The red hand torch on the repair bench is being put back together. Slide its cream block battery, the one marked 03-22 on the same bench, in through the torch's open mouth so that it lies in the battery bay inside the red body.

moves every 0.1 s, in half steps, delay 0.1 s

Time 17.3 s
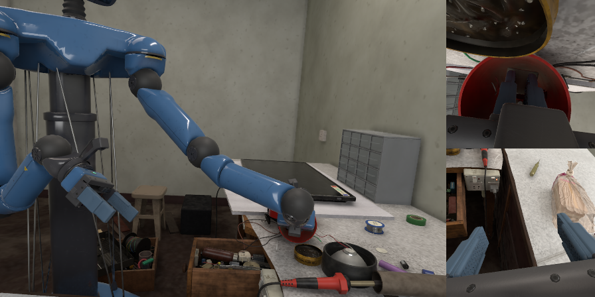C508 R452558384580549466485462409094e347574437 L560588448523558578404500529015e488534453

hold
hold
hold
hold
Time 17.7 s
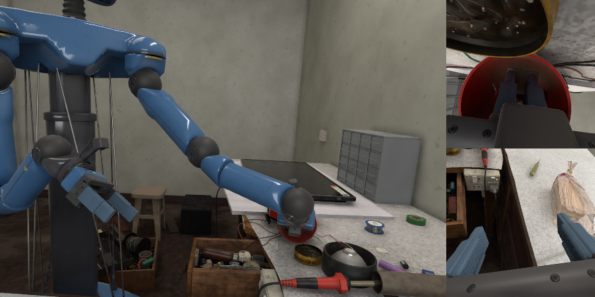C508 R452558384580549466485462409094e347574437 L560588448523559578404500529015e488534453

hold
L496494491496500502500
L494488481491500504500
L493482464485500504500
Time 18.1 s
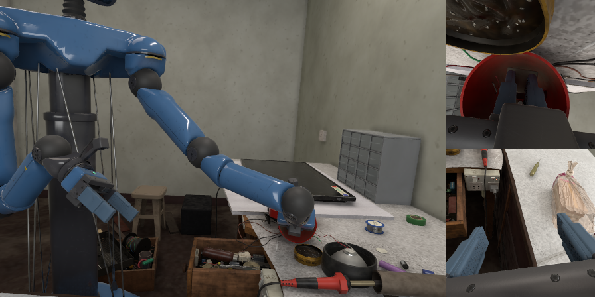C508 R452558384580549466485462409094e347574437 L560587447523560576404500529015e487534453

L491476449481498506500
L491468439479496507500
L489462433475496507540
L486454432473496507540
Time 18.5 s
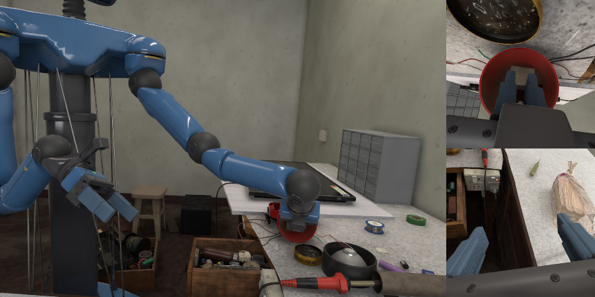C508 R452558384580549466485462409094e347574437 L558581435519572567404500527015e488530450

L487450434473496507540
L487448440475496507540
L487450449478496505540
L491460463485498504540
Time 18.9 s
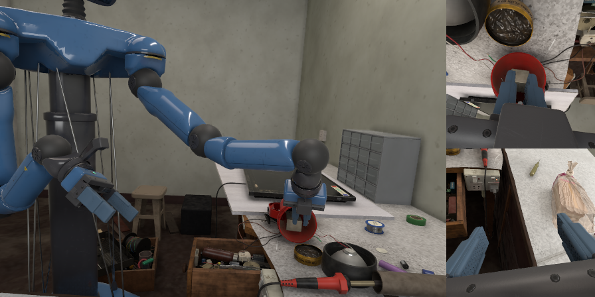C508 R452558384580549466485462409094e347574437 L555570421513585552403500524015e489524446

L492472477489500505540
L495486489494500502540
L499496498498498501540
L500500500500500500540
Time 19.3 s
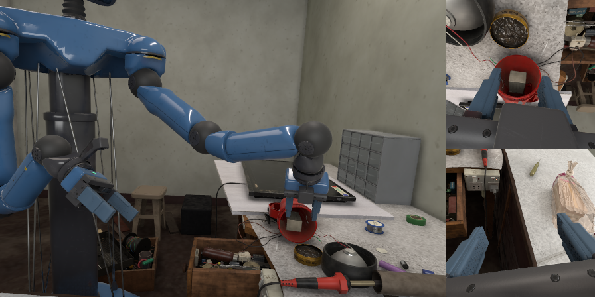C508 R452558384580549466485462409094e347574437 L554565417511588546403500524056e490522445

L500500500500500500538
hold
hold
hold
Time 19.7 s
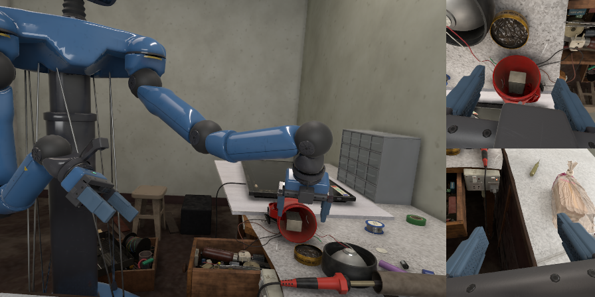C508 R452558384580549466485462409094e347574437 L554565416511588546403500523094e490521445

hold
hold
hold
hold
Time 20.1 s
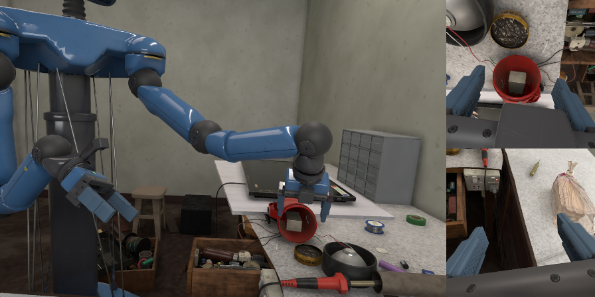C508 R452558384580549466485462409094e347574437 L554565417511588546403500523094e490521445

hold
hold
hold
hold
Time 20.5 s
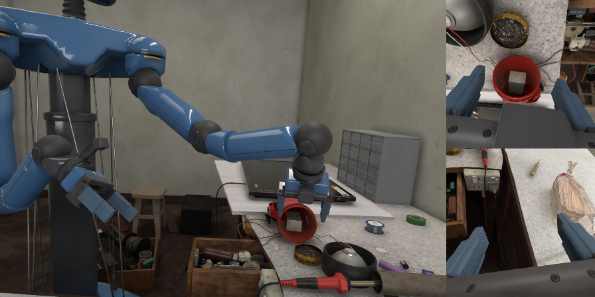C508 R452558384580549466485462409094e347574437 L554565417511588546403500523094e490521445

done
